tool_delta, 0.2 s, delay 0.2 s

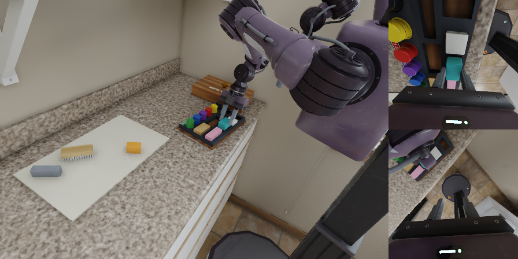R 364 286 724, 0 100 0, 95 0 31, 48. L 206 513 800, -18 96 -23, 79 0 -61, 35. Base. Camera 577, 8 59 81, 99 -13 0

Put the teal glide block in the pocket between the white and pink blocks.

R500500500500500500500 L503501509500500500466
